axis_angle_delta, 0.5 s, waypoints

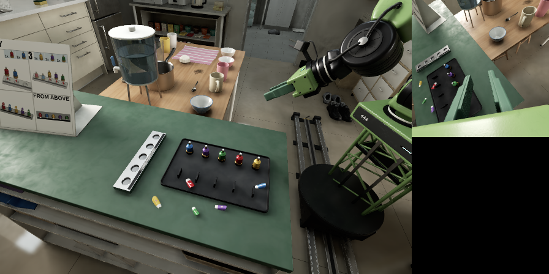R 724 -19 197, 47 -53 -70, -76 -64 -3, 33. Base. Camera 1033 429 497, -19 -70 -69, -97 23 4

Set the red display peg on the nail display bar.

position: 10.1 8.4 -11.0; rotation: 0.24 0.40 0.89 17.1
base: 0.0 0.0 0.0
